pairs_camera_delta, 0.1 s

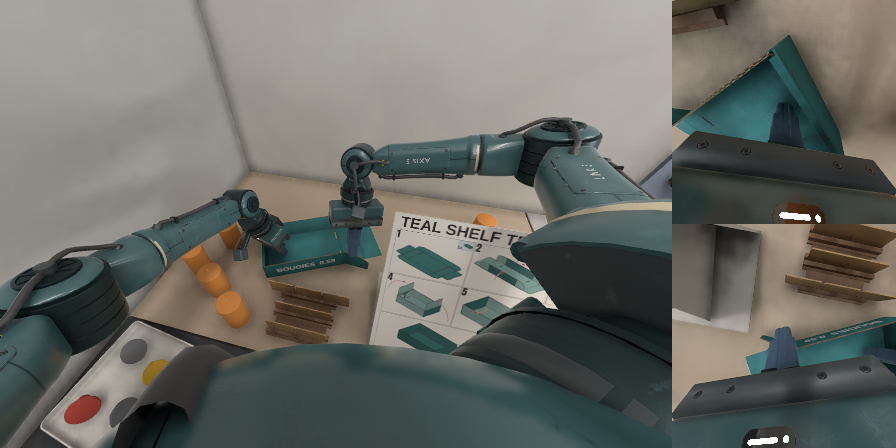R 39 62 576, -3 89 46, -98 6 -17, 0. L -149 76 684, 26 57 78, -81 -31 49, 0. Base. Head -28 47. Camera 1418, 0 -68 -73

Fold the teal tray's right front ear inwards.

R: position x=+15 y=+23 z=+6 rotation rx=+0.0 ry=-1.4 rz=-0.8 | L: position x=-1 y=+8 z=+9 rotation rx=+0.0 ry=-0.1 rz=+0.1
